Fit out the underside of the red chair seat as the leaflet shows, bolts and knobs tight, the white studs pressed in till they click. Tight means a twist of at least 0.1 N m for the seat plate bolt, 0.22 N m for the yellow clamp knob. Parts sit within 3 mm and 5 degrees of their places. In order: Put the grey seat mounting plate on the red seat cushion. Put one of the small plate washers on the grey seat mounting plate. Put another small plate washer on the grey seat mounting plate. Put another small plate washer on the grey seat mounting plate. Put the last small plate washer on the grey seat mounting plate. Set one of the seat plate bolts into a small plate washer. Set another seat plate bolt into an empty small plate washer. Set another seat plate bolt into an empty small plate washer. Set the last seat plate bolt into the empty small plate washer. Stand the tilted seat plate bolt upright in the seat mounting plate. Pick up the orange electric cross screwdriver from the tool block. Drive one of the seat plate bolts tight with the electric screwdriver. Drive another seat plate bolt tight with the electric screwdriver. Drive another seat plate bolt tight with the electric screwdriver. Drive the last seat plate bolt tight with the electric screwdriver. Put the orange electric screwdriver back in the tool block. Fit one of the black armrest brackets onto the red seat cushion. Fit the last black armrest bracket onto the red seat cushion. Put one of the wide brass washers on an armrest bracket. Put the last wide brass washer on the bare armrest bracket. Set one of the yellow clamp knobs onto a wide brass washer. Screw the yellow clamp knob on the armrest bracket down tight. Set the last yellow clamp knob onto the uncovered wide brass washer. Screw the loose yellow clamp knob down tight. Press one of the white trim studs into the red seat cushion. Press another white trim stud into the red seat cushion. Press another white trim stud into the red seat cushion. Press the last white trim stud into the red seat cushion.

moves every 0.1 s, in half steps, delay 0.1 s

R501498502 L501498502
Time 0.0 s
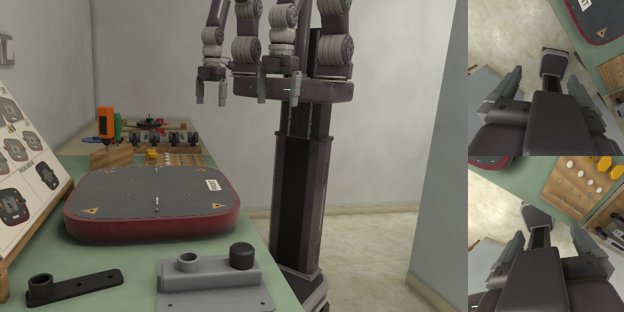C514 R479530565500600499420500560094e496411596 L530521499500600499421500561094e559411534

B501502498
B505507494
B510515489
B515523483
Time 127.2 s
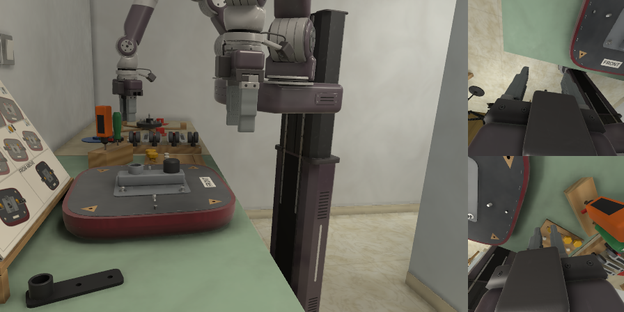C514 R412544536500600500419500559020e447425548 L501525407500600499473501596068e520413446

hold
hold
hold
hold
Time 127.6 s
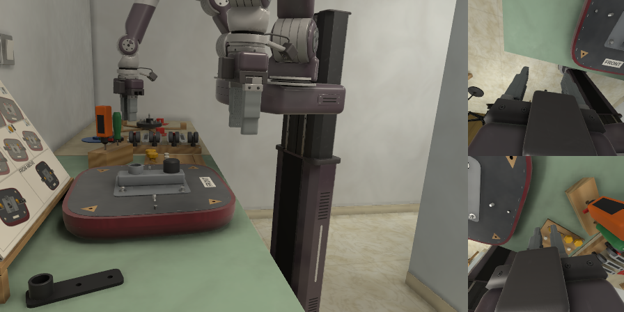C514 R414543534499600501419499559020e447425548 L503525405500600500473500596068e520413446

hold
hold
hold
hold
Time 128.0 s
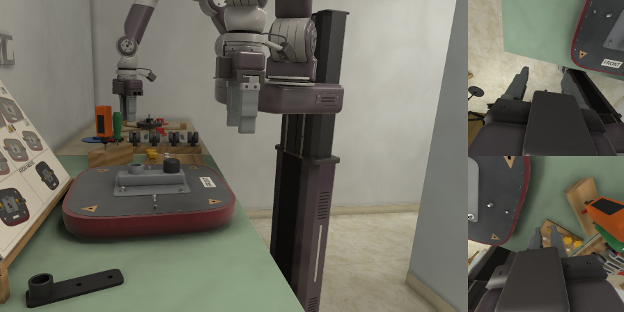C514 R413543535499600500419499559020e447425548 L502525406500600500473500596068e520413446

R498478504500498500540
R492456509500496500540
R481432518500490500540
R462420527500482500512
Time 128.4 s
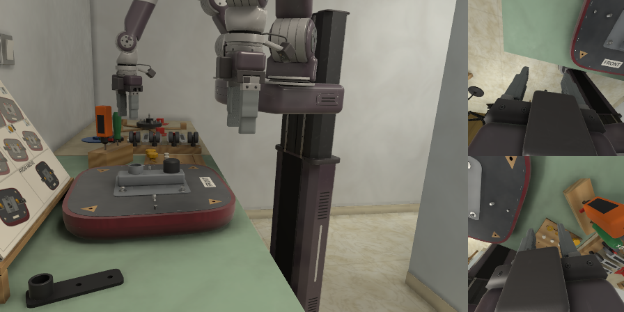C514 R412539536499600500418499558060e449423549 L502525406500600500473500596068e520413446

R438438543500470500500
R417466557499460498500
R411490561500458497500
R417500557500460500500
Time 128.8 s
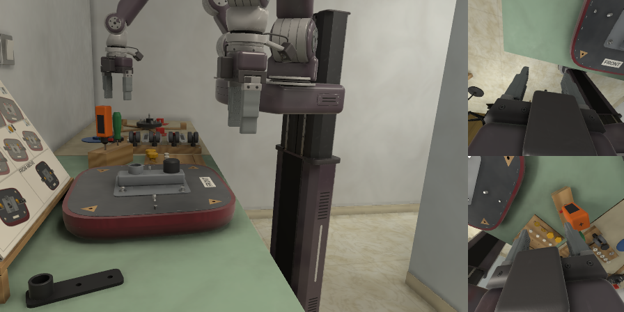C514 R397526546500600499407500536072e446422557 L502525406500600500473500596068e520413446

R442508540501472502500
R468512525501484502500
R489512511501492502500
R498510504
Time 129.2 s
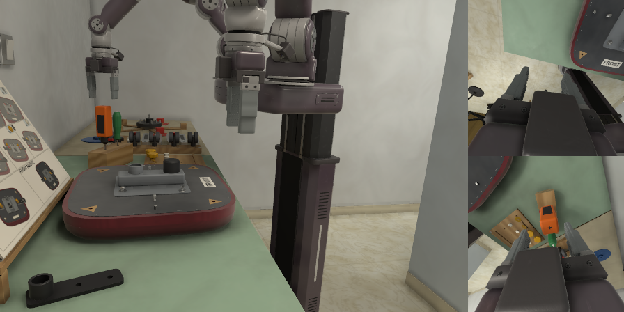C514 R386528553500600500402500519072e440426560 L502525406500600500473500596068e520413446

R501506502
hold
hold
hold
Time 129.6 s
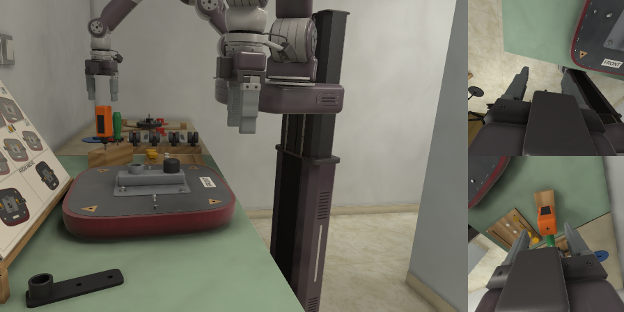C514 R386529553500600500402500518072e440427560 L502525406500600500473500596068e520413446

R498516504500502500500
R496536505500506500500
R496558505
R500572503
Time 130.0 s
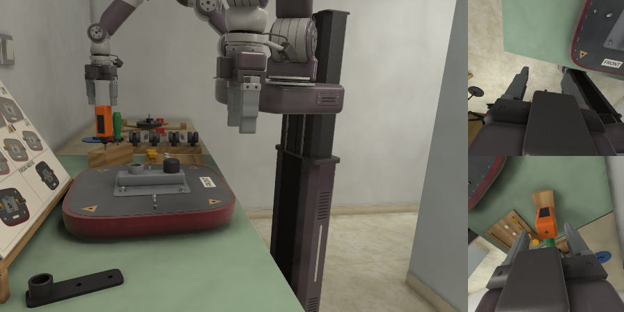C514 R385537554500600500402500521072e436431560 L502525406500600500473500596068e520413446

R502578503
R504572502
R503558500
R503540500
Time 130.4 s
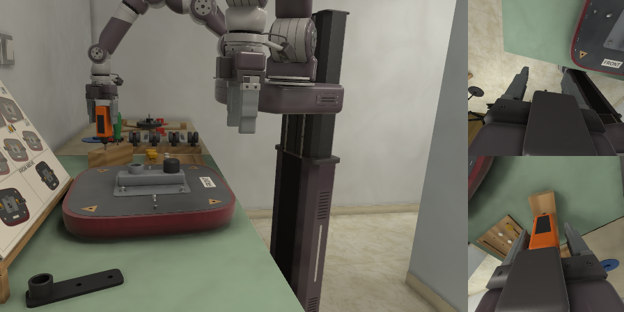C514 R386553554500600500402500521072e430441559 L502525406500600500473500596068e520413446

R501518502
R501504502
hold
R503498500498500501460
R503498500498500501460
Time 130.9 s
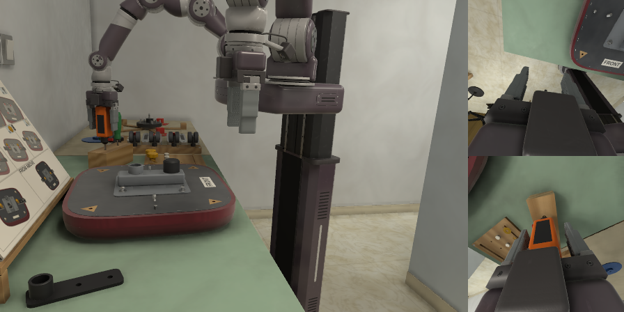C514 R386555554500600500402500521072e430443559 L502525406500600500473500596068e520413446

R501498502500500500460
R501498502500500500460
R498498501501500502490
R498498501501500502490
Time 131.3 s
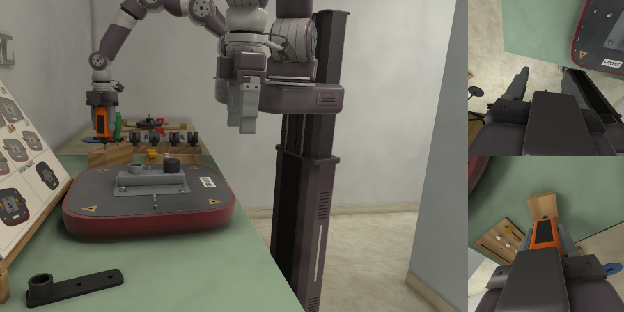C514 R386555554500600500402500521046e430443559 L502525406500600500473500596068e520413446

R500498503500500503490
hold
hold
hold
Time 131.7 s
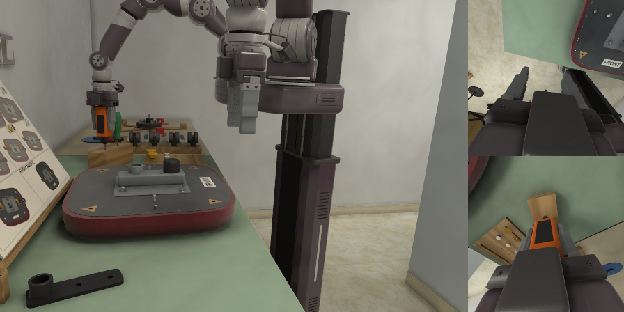C514 R386555554500600500402500521046e430443559 L502525406500600500473500596068e520413446

hold
R498478501
R498454501
R498422501
R503400500
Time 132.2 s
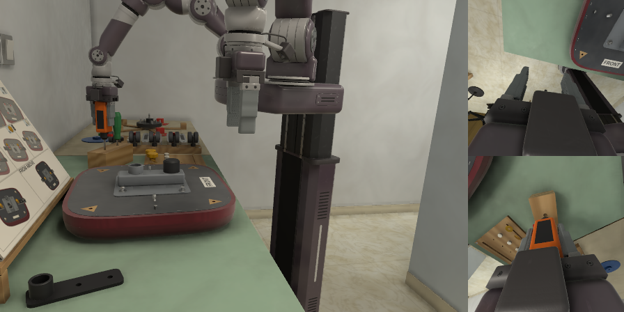C514 R386547554500600500402500521046e433437560 L502525406500600500473500596068e520413446

R509388495
R523390484
R551430458502500499500
R581476432
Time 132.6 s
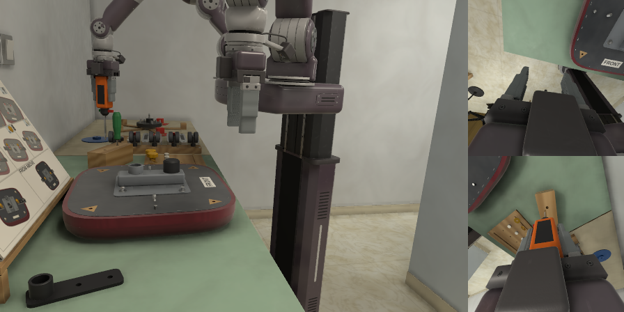C514 R389528551498600500402498521046e441426560 L502525406500600500473500596068e520413446

R596502421
R600504420499502498500
R598504421
R598504421499502498500
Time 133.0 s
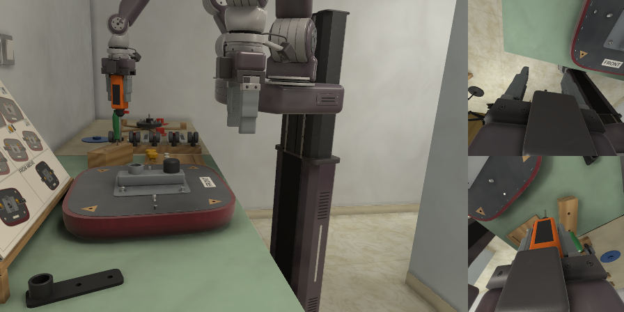C514 R411528532499600501402498522046e455418550 L502525406500600500473500596068e520413446

R598504421502502499500
R598502421
R597504422499502498500
R597504422
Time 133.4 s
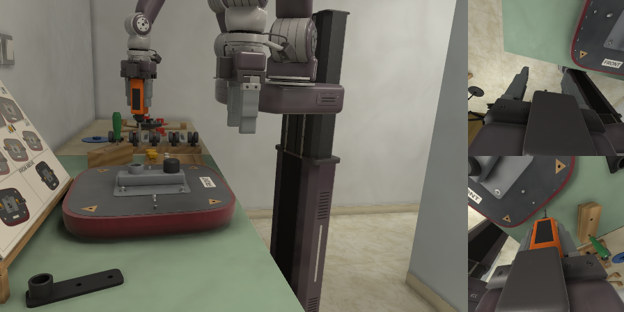C514 R431530515498600502403498523046e465416541 L502525406500600500473500596068e520413446

R600504423
R598504424499500498500
R587502430499502498500
R577504440
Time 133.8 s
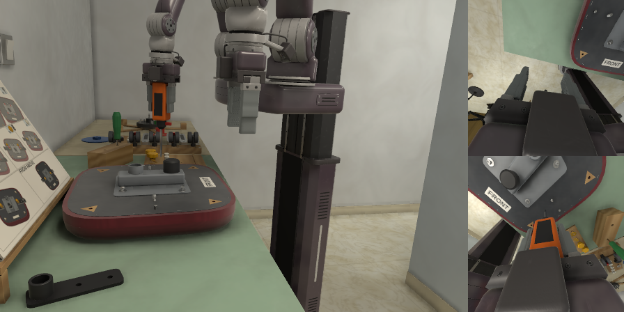C514 R451531498498600502403498524046e474416531 L502525406500600500473500596068e520413446

R557508459
R534512476499500498500
R515512491
R506510498
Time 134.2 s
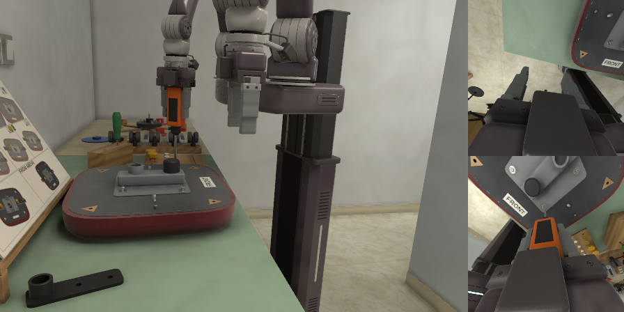C514 R460533491499600502403499524046e477418527 L502525406500600500473500596068e520413446

hold
hold
hold
R500504503
R500512503
